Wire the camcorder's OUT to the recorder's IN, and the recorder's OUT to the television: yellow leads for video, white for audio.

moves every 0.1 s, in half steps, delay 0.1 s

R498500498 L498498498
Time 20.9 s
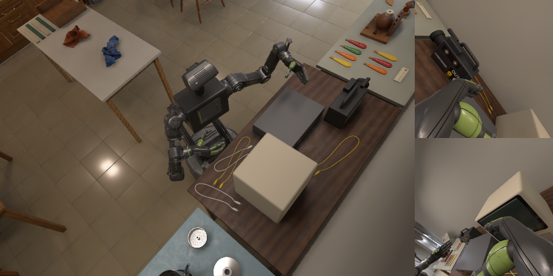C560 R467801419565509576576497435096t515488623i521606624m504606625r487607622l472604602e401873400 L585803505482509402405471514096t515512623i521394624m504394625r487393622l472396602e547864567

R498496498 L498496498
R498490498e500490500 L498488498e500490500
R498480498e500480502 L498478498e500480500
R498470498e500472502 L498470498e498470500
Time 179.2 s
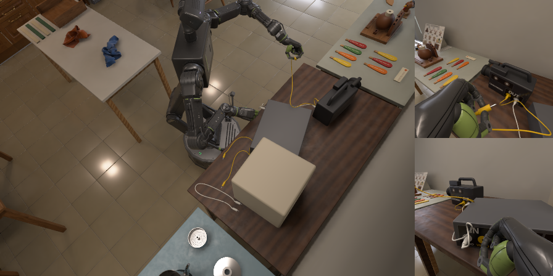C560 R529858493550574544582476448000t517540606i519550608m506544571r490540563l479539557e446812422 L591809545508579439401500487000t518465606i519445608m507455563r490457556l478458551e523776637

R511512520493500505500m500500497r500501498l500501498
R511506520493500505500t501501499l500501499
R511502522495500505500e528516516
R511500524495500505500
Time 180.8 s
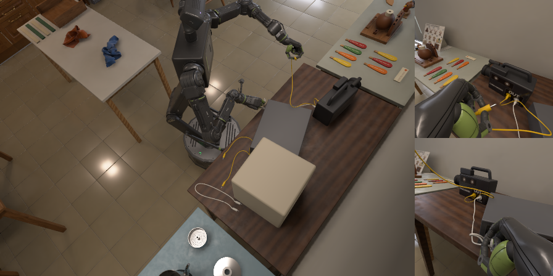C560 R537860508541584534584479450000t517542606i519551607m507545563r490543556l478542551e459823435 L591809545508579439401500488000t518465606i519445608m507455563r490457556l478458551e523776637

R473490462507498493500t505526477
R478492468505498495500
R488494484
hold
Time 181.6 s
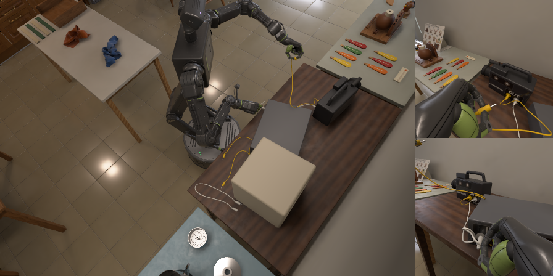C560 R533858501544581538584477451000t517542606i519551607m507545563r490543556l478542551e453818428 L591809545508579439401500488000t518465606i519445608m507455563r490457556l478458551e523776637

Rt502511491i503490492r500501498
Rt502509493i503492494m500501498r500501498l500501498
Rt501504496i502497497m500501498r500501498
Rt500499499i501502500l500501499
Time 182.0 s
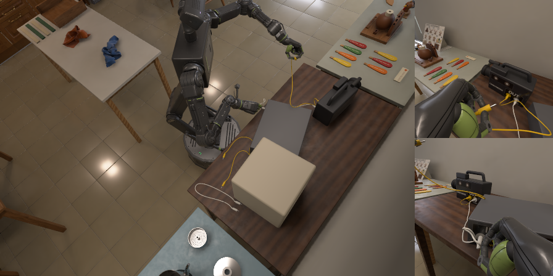C560 R533858501544581538584477451000t517541605i519551606m507547559r490544553l477543548e453818428 L591809545508579439401500488000t518465606i519445608m507455563r490457556l478458551e523776637

R496488499t500498500m500499503r500500502l501499502 L490502511502494498500
R492468497t500499500m500498505r500499504l501498504 L476508529504484499500
R491446495502500498500t500504497i500496498m500498507r500498505l502497505 L458516548509472497500
R491430493t503516489i503486490m500499505r500498504l501498504e509474477 L444522564510462498500
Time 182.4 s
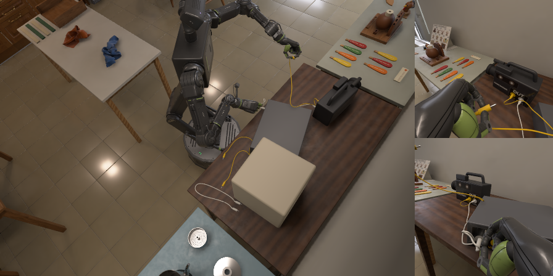C560 R531852501545581539584477451000t517540604i520552606m507544564r490543557l478541551e453816426 L587811551516581443403502476000t518465606i519445608m507455563r490457556l478458551e519777641

R501422478508496503500t505523481i505479481m500500502r500499501l501500502 L434524575512456498500t501484491i503516488
R516418458515492506500t504521484i505482484m500500497r500501497l500501498 L431530585516450498500t502481489i504518486
R527420443521490509500t503516489i504486489m500500497r500501497 L433530581516450500500t503479487i505520484
R531424438523488509500t502511493i503490493m500500497 L441526572514456502500t503476485i505523481e486508512
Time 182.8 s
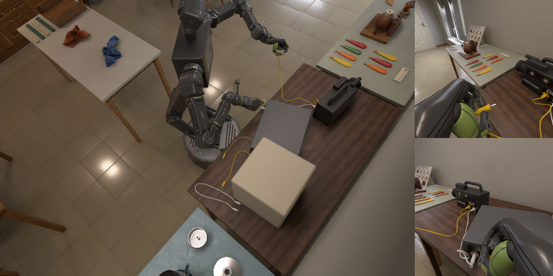C560 R534835493539578549587485453000t517541604i520551606m507544564r490543556l478541551e454801415 L573818569534585460418507444000t517465606i519444608m507455563r490457556l478458551e513780647

R531430444523488509500t502506495i502494495m500501497r500501498l500501498 L451520557512464502500t504474482i506524478e493504507
R525442451519492507500t501502498i502499499r500501498 L463514543508474501500t504473481i507525477
R520454461515494506500t500497501i501503502m500501497r499501498l500501498 L476508527506484501500
R514464472511496506500t500496501m500500501r499500500l500500501 L488504512t503475483i506525479
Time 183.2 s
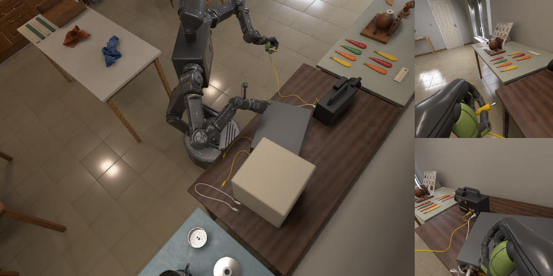C560 R540822482531572562591497458000t517540603i521552606m507545560r490543554l478542549e449783408 L566821579541587473431511429000t517464606i519444608m507455563r490457556l478458551e512781648

R509476483508498503500t500497501m500499504r500499503l501499503 Lt503479487i506522483m500499499r499499499l500500499
R503490492t502510494i502491493m500499506r500499505l501498504 Lt502483490i504519486m500499498r499499498l500499499
R498498500t504521486i504481484 Lt501488493i503515489
Rt500498503i500503503m499499510r500498509l501498508 Lt501489494i503514490
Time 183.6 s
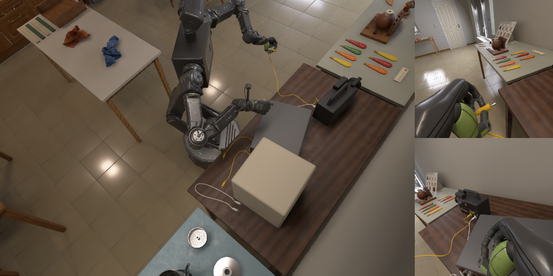C560 R541819480529571565591500459000t518541603i519551605m507544565r490542559l478541553e448780407 L565822580541588474431511428000t517464606i519444608m507454561r489456555l478457550e512781648

Ri500504503 Lt501488494m500500501r500500501l500501501
hold
Rt500500501
Rt500502500
R498500502t500503500
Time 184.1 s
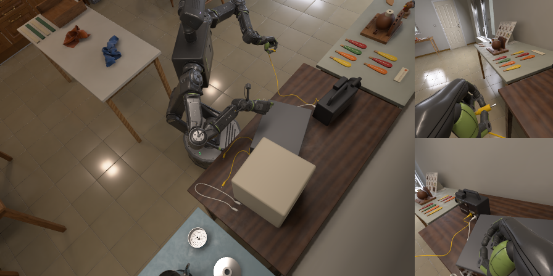C560 R541819480529571565591500459000t517539606i520555608m506543574r490540566l479539560e448780407 L565821580541588474431511428001t517465606i519444608m507454562r490456556l477458551e512781648

Rt501505496i501497496r500500499l500500499
Rt503515489i503487488m500500497r500500497l500500498
Rt504522481i505480481l500500497
Rt504520485i505482485m500500497r500500497l501500497
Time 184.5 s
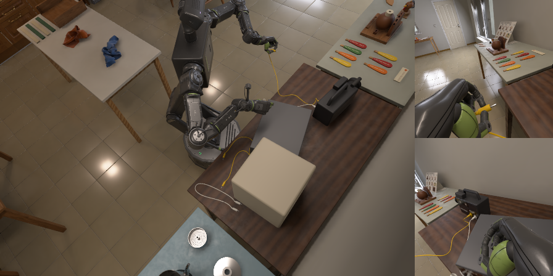C560 R541819480529571565591500459000t518543603i519553605m506543572r490540564l479539558e448780407 L565821580541588474431511428001t517465606i519444608m507454562r490456556l477458551e512781648

Rt503516489i504485489m500500497r500500497 B497495501
Rt502512492i503489492m500500497r500500497l501501498 B491486502
Rt502507495i502493495m500500497r500500497l500500498 B485476504
Rt501503498i502497498m500500497r500500497l500500498 L491492493 B480468505
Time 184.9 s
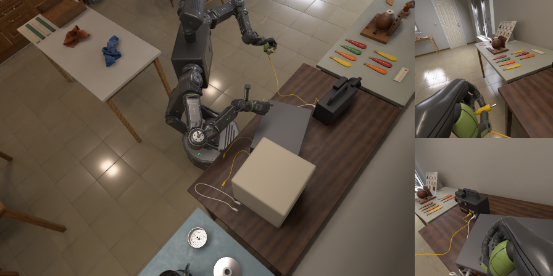C560 R538819477528571565592500460000t518543603i520553605m506544568r490540560l479540555e445780402 L562822577540588474431510428001t517465606i519444608m507454562r490456556l477458551e507781644

Rt500498500i500501500m500500497l500500498 B475461507
Rt499495502i497504503m500500497r500501497l500501498 B470454508
R498498500i498504502r500501498 B467449508
Rt500502499i500497499m500501500r500502500l500501500 B466446508
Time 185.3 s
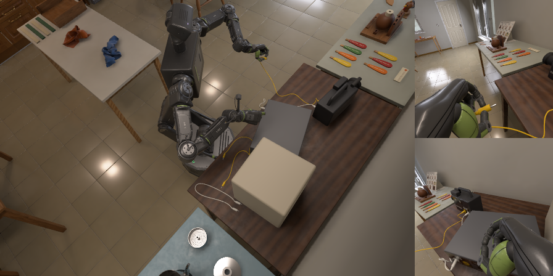C560 R523819461527571565592500462000t518539605i519557607m506544565r490541557l478540552e433780384 L545821561541588475433511426001t517465606i519444608m507454562r490456556l477458551e489781627

Rt502515491i503485490m500501502r500501502l500500501 B466446509
Rt504524482i505477481m500501501r499501501 B466446509
Rt504520484i505481484m500501498r499501498l500501498 B468449509
Rt503516488i504484488 B471453508
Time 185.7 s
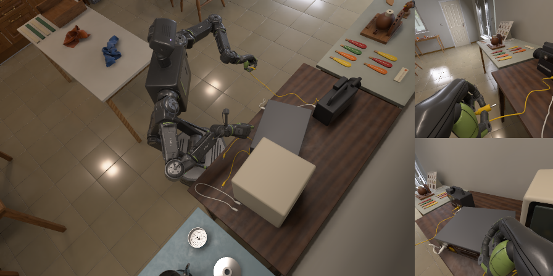C560 R507819441525571566593500464000t517543603i519553605m506545565r490542558l478541553e419780363 L526821541542588477435511425001t517465606i519444608m507454562r490456556l477458551e469781607

Rt503512491i504488491m500500497 B473458507
Rt502508494i503492494m500501497r500501498l500501498 B478465506
Rt501503497i502496497r500501498 B483474504
Rt501498500i501500500m500501497r500501498l500501498 B489484503
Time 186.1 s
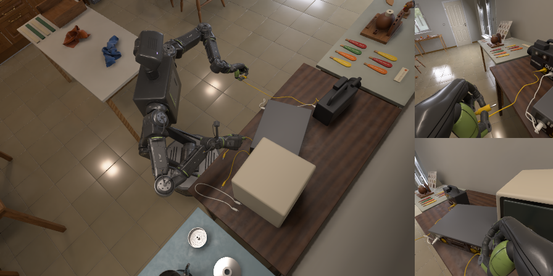C560 R496819427524570567594500466000t517542603i519553605m506546561r490543555l478542550e411780348 L513821528543588478437511423001t517465606i519444608m507454562r490456556l477458551e455781594

Rt500495502i500504502r500501498 B495493501
Rm500499502r500500501l501499502
Rt500500501i500499500m500498506r500499504l501498504
Rt502513492i503487492m500498506r500498505l501498504
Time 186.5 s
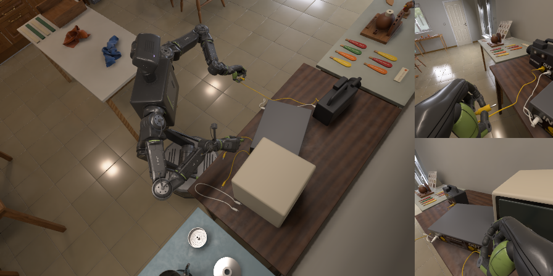C560 R496819427524571567594500467000t518538605i520556607m506545562r490543556l478542551e410780346 L513822528542588477437511423001t517465606i519444608m507454562r490456556l477458551e453781592

Rt504523483i505479483r500499503 L497496495500500500500
Rt504523482i505481484m500501499r500500499l500501499 Lt503487493m500501500l501500500
Rt503519486i504484488m500500497l500501498
Rt502514490i503488492m500500497r500501497
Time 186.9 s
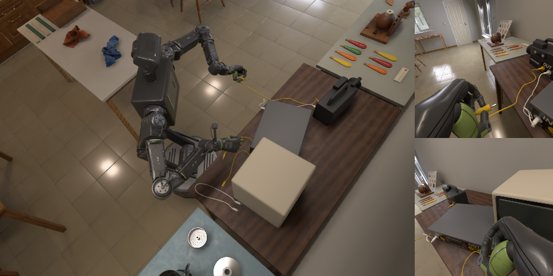C560 R496819426524571567594500466000t518542604i519552605m506545564r490542557l478542552e409780346 L512821527542588477437511423000t518465606i519444608m507455562r490456556l478458551e454781592

Rt502510493i503491495m500501497l500501498
Rt501505495i502495497m500501497r500501498l500501498
Rt500501498i501500500r500501498l500501498
Rt499496501i500504502m500501498r500501498
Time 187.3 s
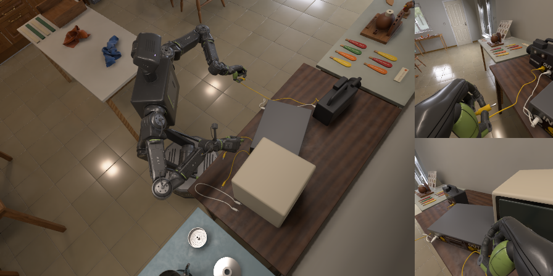C560 R496819427524571567594500466000t518541604i521552605m506545560r490543555l478543549e409780346 L513821528542588477437511423000t518465606i519444608m507455562r490456556l478458551e454781592

Rm500500502r500500501l501499501
Rt500498501i499502501m500499505r500499503l501498503 L498502498
Rt502512493i502489493m500498506r500498505l501498504 L500518486504496499500
Rt504522484i505480484m500499504r500499503 L504536474508490499500
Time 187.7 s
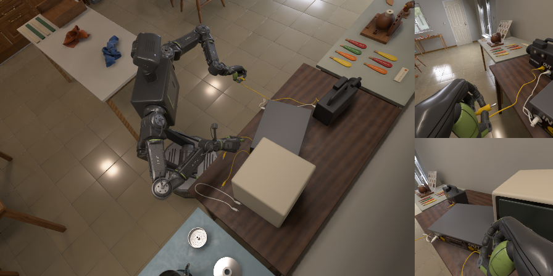C560 R496819427524571567594500466000t518541603i519553605m506544564r490542557l478541552e409780346 L513823526543588479438512423000t518465606i519444608m507455562r490456556l478458551e455783590

Rt504523482i506480483m500501500r499500500l500501500 L506552462512486500500
Rt503519486i504484488m500500497r500501497l500501498 L507562453514484500500
Rt502514490i503487492m500500497 L509572443516480498500e551552402
Rt502510493i503491495m500501497r500501498l500501498 L511578439516480498500
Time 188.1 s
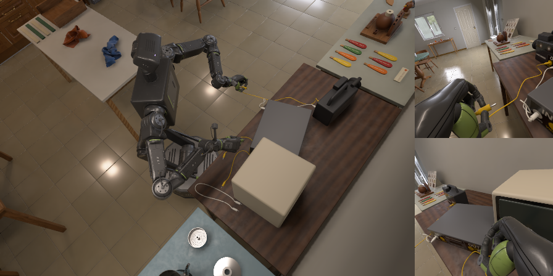C560 R496819427524571567594500466000t518542604i519552605m506544563r490543556l478542551e409780346 L515837517545589494448520417000t518465606i519444608m507455562r490456556l478458551e466794572

Rt501506496i502495497m500501497r500501498l500501498 L518578436516482498500
Rt500501499i501499500r499501498 L526576437516484498500
Rt499496501i500504502m500501498r499501498l500501498 L531570438514488498500t502484491i503517487r500501500e514534391
Rt499496501m500500502r500500501l501500501 L537564445510492498500t503481489i504519485
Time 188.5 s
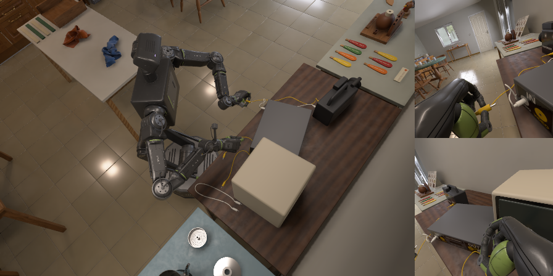C560 R496819426524571567594500466000t518540604i521553606m506545560r490544554l478543549e409780346 L521855503545589510458531415000t518465606i519444608m507455562r490456556l478458551e471804548

Rt500498500i499502501m500499505r500499503l501498503 L536554459506496499500t503478487i505521483
Rt502511493i502489493m500499506r500498505l501498505 L534544473t503476484i505523480
Rt504522484i505480484r500499503l501499503 L528532486500500500500t504473481i507525477
Rt504523483i506480483m500501500r500500499l501500500 L519522493
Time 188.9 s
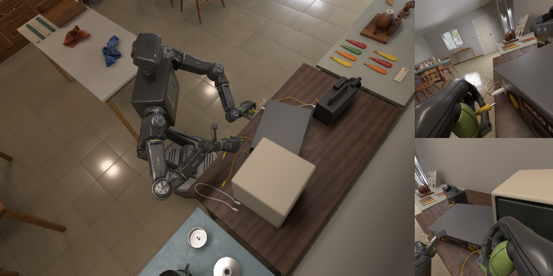C560 R496819426524571567594500466000t518542603i519552605m506544565r490542558l478541553e409780346 L528865496545588514460534415000t518465606i519444608m507455562r490457556l478458551e470808534

Rt503518488i504484488m500500497l500501498 L510508498t504474482
Rt502514491i503487491m500500497 Lt503478486i506522481r500499499
Rt502509493i503490493m500501497r500501498l500501498 Lt502482490i505519485m500499498r500499498l500499499
Rt501505496i502494496m500501497r500501498l500501498 Lt501486493i504516489
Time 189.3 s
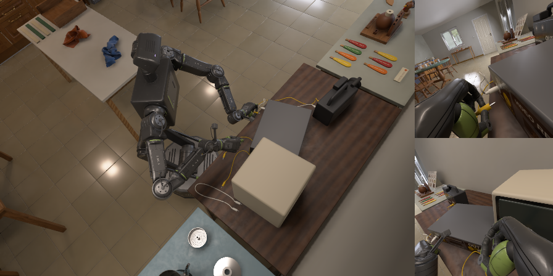C560 R496819426524571567594500466000t518542603i519552606m506545562r490543556l478542551e409780346 L530867495545588514460534415000t519464606i519444608m507455562r490456555l478458550e470808533

Rt500500499i501499499r500501498 Lt501489494i503514490m500500499
Rt499495502i499503502m500501498r500501498l500501498 Lm500500501r500500501
Ri498504502m500500502r500500501l500500501
Rm500499504r500499503l501498503
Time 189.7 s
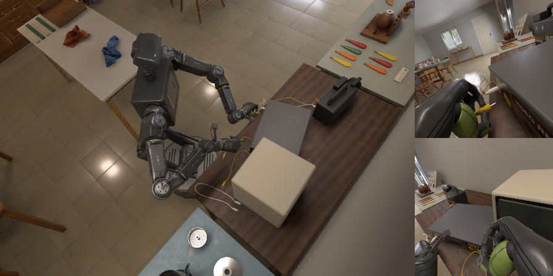C560 R496819426524571567594500466000t518538604i520555607m506546560r490544554l478543549e409780346 L530866495545588514460534415001t518465606i519445608m507454561r490456555l478457550e470808533

Rt501508495i502492495m500498506r500498505l501498505 Lt501488494m500501501l501501501
Rt503520487i504482487
Rt505525481i504478481m500500501r500500501l500500501
Rt504519486i502483487m500500497r500501497l500501498
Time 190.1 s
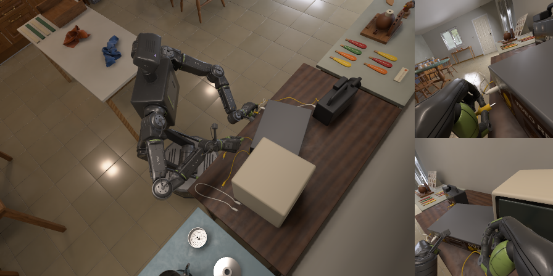C560 R496819426524571567594500466000t517542603i520552605m506544566r490542559l478541553e409780346 L530866495545588514460534415000t518465606i519445608m507455562r490456556l478458550e470808533

Rt504515490i503486490r500501497
Rt503511493i503489493m500500497l500501498 L502498498502500502500
Rt502507495i501493495m500501497r499501498l500501498 L505498497503500505500
Rt502502498i501498498r499501498 L507496495503500507500
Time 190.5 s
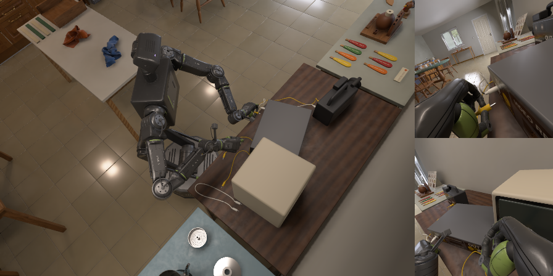C560 R496819426524571567594500466000t517542603i520552605m506545561r490543556l478542550e409780346 L531867494544589515460534415000t518465606i519445608m507455562r490456556l478458550e470808531

Rt501497501i500502501m500501497r500501498l500501498 L507496495503500507500
Rt500495501i497504502m500500501r500501499l501500500 L507498495503500507500
Rt500496502m500499504r500499502l501499502 L507498497
Rt501508496i501493496m500499506r500498504l501498504 L509496497501500504500
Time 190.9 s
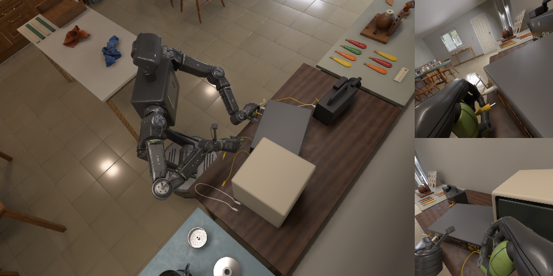C560 R496819426524571567594500466000t517538604i520555607m506545561r490544555l478543550e409780346 L532866493540590517458534416000t518465606i519445608m507455562r490456556l478458550e471807528

Rt503520487i504482487r500498504 L509496497
Rt505525481i505478481m500500501r500500501 L507498497
Rt504520486i503483486m500500497r500501498l500501498 L506498499
Rt504515489i504486489 L507496497
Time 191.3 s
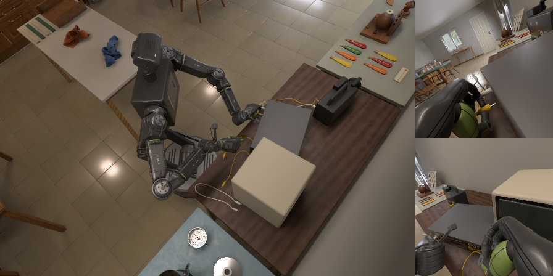C560 R496819426524571567594500466000t517542603i519552606m507545564r490542557l478541552e409780346 L534866492538591518458534416000t518465606i519445608m507455562r490456556l478458550e471806526

Rt503511492i503489492r500501498 L506498499
Rt503507495i502493495m500501497r500501498l500501498 L504498499
Rt502502498i502498498r500501498 L502498498
Rt501497501i501502501m500501497r500501498l500501498
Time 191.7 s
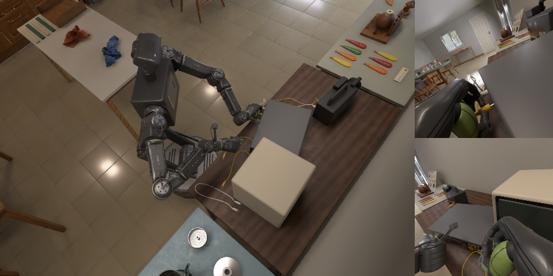C560 R496819426524571567594500466000t517542603i520552605m507545560r490544555l478543549e409780346 L536866492538591518458534416000t518465606i519444608m507455562r490456556l478458550e471806524

Rt500495502i500504502m500500501r499500500l500500501 Lt501485492i503516488
Rt500496502m500499504r500499502l501498503 Lt502482490i504519485
Rt501507496i501493496m500499506r500498504l501498504 Lt503479488i505521483
Rt504520487i504482487m500499505r500499504 L500496500t504476484i506524479
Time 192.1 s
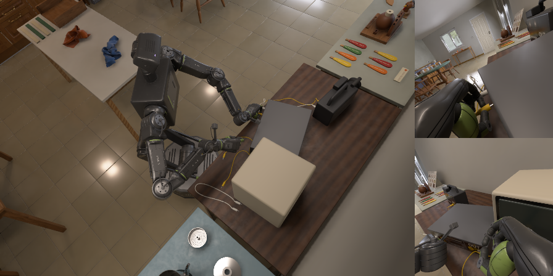C560 R496819426524571567594500466000t517539604i521554606m507545563r490543556l478541551e409780346 L536866492538591518458534416000t518465606i519445608m507455562r490456556l478458550e471806524

Rt505525481i505478481m500500502r500500501 L507496497500496500500t503478487i506521482
Rt504520485i503482485m500501497r500501498l500501498 L511496496500494500500t502481489i505520484m500499500
Rt504516489i504485489m500500497 L513494494500494500500t503478487i506522482
Rt503512492i503489492m500500497r500501498 L513494492500496498500t503476484i506524479
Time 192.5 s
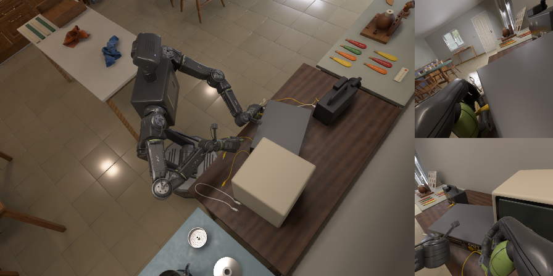C560 R496819426524571567594500466000t516542603i519552606m507545563r490543556l478542551e409780346 L537866491537591519461534415000t517465606i519444608m507455562r490456556l478458550e470806520

Rt502507495i502493495m500501497r500501498l500501498 L516494490500496498500t505474482i507525477
Rt502502498i502497498m500501497r500501498 L515494492t505474482
Rt501498500i501502500r499501498l500501498 L511494494498498500500i507526476
Rt501495502i500504502m500500501l501500500
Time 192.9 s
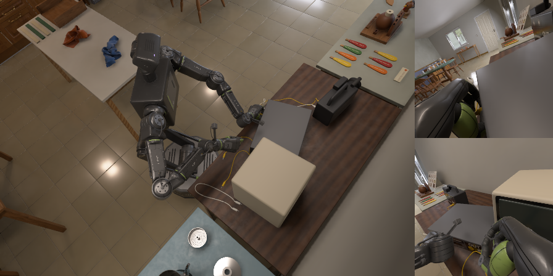C560 R495819427524571567594500467000t517541603i521552606m507546560r490544554l477543549e409780346 L538866490536591520463534413000t516464606i519444608m507454562r490456556l478458550e470805516

Rm500499504r500499502l501499502 Lt505474480i506525478
Rt501506497i501494497m500499506r500498504l501498504 L511494496500502498500
Rt503519488i504483488m500499505r500498504l501498504 L509494497t503483489i504517488
Rt505525480i505478480m500500502r500500502l501499502 L502494500t501497499i501504499
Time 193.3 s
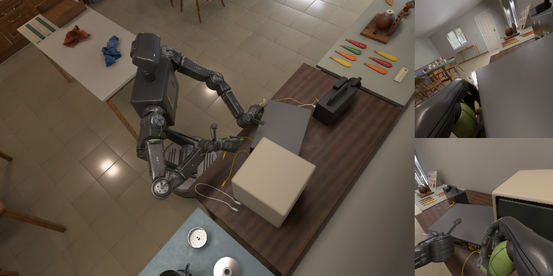C560 R495819426524571567594500466000t518541603i521551605m507544565r490542558l478541552e409780346 L538866490537591520463534413000t516464606i518444608m507454562r490456556l478458550e470805517

Rt504520485i504482485m500500497r500501498l500501498 L498494502t500502500i500499500
Rt504516489i504485489m500500497l500501498 Lt500505502i499497500
Rt503512492i503489492m500500497l500501498 Lt501507500i499491499m500501502r500501501l500501501
Rt502507495i502493495m500501497r500501498l500501498 Lt501508501i499491499m500502506r500502505l501503503
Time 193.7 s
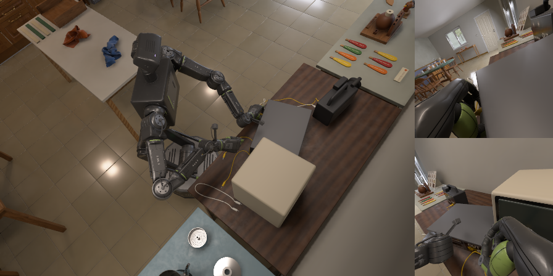C560 R496819426524571567594500466000t517542603i519552606m507544563r490543556l478542551e409780346 L539866490537591520463534414007t516469607i518439608m507455563r490457556l478458551e470805518

Rt502503498i502497498r500501498 L494492501t501503499i499495499m500502507r500501504l500501504
Rt501498501i501502501m500501497r500501498l500501498 L486474498t501500500i500499500m500501507r500502506l500501503e511486510
Rt500495502i500504502m500501500l501500500 L480454501496500497500i500501500m500500506r500501505l500500505
Rt500496501m500499503r500499502l501499503 L476438513491502495500r500501504
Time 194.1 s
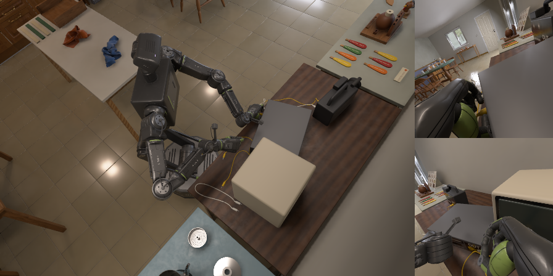C560 R496819426524571567594500466000t517540604i520554607m507546560r490544554l478543549e409780346 L536861489538590519463534413011t517472606i517434608m507457571r490459563l478461555e472803522

Rt501506496i501494496m500498506r500498504l501498504 L474426528483502489500l501500504
Rt503519488i504483488r500498504l501498504 L471420544474504482500m500500501r500500502
Rt505525481i505478480m500500502r500500501l500499501 L470420552471504477500e500484611
Rt504520486i504482486m500501498r500501498l500501498 L475430549473502480500e494482592
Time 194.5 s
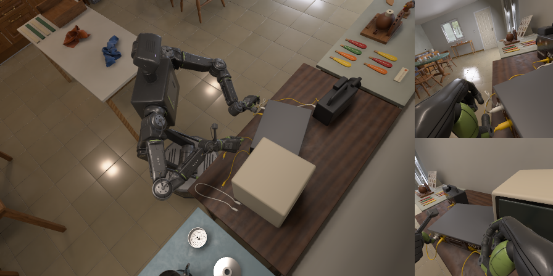C560 R496819427524571567594500467000t517542603i520552605m507544565r490542558l478540553e409780346 L531844497550587502464523410011t517471607i517435608m507457574r490459566l479461559e474800544

Rt504516489i504485489l500501498 L480444539478500483500
Rt503512492i503489492m500500497r500501498l500501498 L484458528484500487500
Rt502507495i502493495m500501497r499501498l500501498 L489472519491500493500
Rt502503498i502497498r499501498 L495486509497500495500
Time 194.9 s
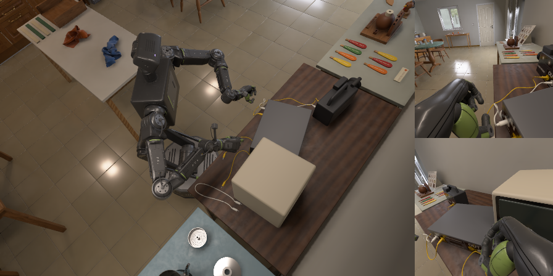C560 R496819426524571567594500466000t517542603i519552606m507545562r490543555l478542550e409780346 L528834503558581491466515407011t517471607i517435608m507457574r490459566l479461559e472798556

Rt501498500i501502500m500501497r500501498l500501498 L497496504
Rt500496502i500504502m499500500r500501499l500501500
Rm500499503r500499502l501499503
Rt501506497i501494497m500498506r500498504l501498504
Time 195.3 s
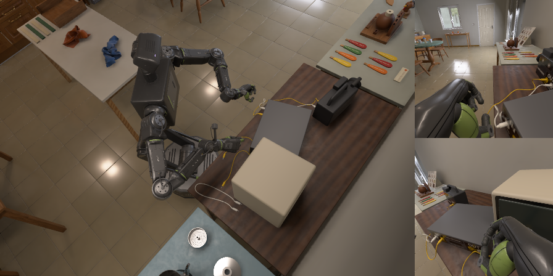C560 R496819426524571567594500466000t517538605i520555607m506545561r490544554l478543549e409780346 L527834503559581491466515407011t517471607i517435608m507457574r490459566l479461559e472798556

Rt504518488i504483488m500499505r500498504l501498504
Rt505525480i505477480m500500502r500500502l501499501 B502503495
Rt504520485i504482485m500501498r500501498l500501498 B505509485
Rt504516489i504485489l500501498 B510517472
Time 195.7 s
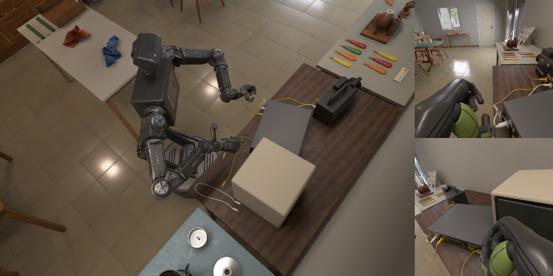C560 R495819425525570566594500465000t517542603i519552606m506545565r490542558l478541552e408780347 L529833501559580490464515408011t517471607i517435608m507457574r490459566l479461559e474798556

Rt503512492i503489492m500500497l500501498 B515525461
Rt502507495i502493495m500501497r500501498l500501498 B519531450
Rt502503498i502497498r500501498 B522536442
Rt501498500i501502500m500501497r500501498l500501498 B525540435
